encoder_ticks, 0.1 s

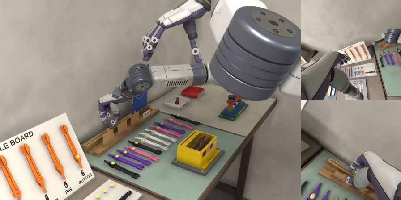R joints 59 22 -56 56 23 -62 54, 763 -240 100, 7 -2 -100, 94 -34 7, 5, tips 15 33 124, 15 61 126, 7 43 74, -10 41 66, -22 39 59. L joints 102 23 -74 106 69 -101 78, 523 20 432, 0 0 -100, -100 0 0, 96, tips 15 12 123, 21 -106 124, 4 -106 125, -13 -107 122, -28 -104 102. Torso joints 760. Base. Camera 444 787 643, 15 -91 -39, -98 -18 4
2714,2295,1413,2682,2306,1343,2659,5,15,33,124,15,61,126,7,43,74,-10,41,66,-22,39,59,3210,2308,1202,3250,2836,899,2933,96,15,12,123,21,-106,124,4,-106,125,-13,-107,122,-28,-104,102,760,0,0,2048

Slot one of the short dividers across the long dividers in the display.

2709,2285,1411,2656,2302,1368,2654,4,15,32,124,15,61,126,6,44,73,-10,40,65,-21,39,59,3210,2308,1202,3250,2836,900,2933,96,15,12,123,21,-106,124,4,-106,125,-13,-107,122,-28,-104,102,760,0,0,2048
